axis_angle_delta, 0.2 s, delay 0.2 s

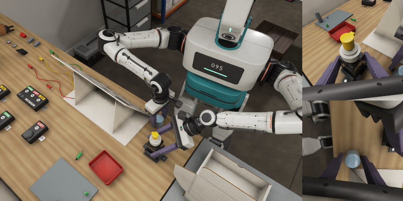R 363 -144 29, 0 0 -100, 96 -27 0, 58. L 502 -97 69, 48 -62 -62, -79 -62 0, 69. Base. Camera 857 96 919, -52 -30 -80, -49 87 0

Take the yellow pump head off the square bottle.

right position: 0.1 0.0 7.5
left position: 0.0 0.1 -0.5; rotation: -0.99 -0.03 0.13 0.1; gripper: 5.9
base: 0.0 0.0 0.0
